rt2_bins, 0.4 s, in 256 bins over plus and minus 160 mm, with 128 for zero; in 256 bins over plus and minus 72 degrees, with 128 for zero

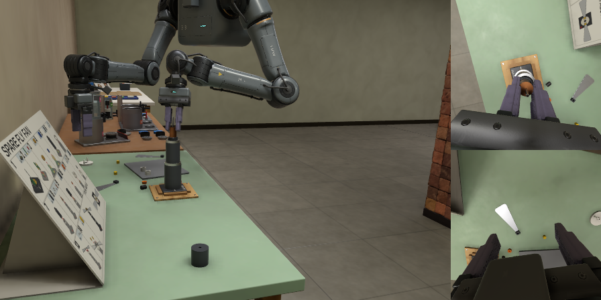R 541 22 188, 0 0 -100, 0 -100 0, 94. L 333 256 217, 22 25 -94, 74 -67 -1, 21. Base. Camera 960 1319 438, -60 -76 -23, -79 61 3

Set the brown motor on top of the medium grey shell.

0 128 128 128 128 128 128 0 128 128 120 128 128 128 255 128 128 128
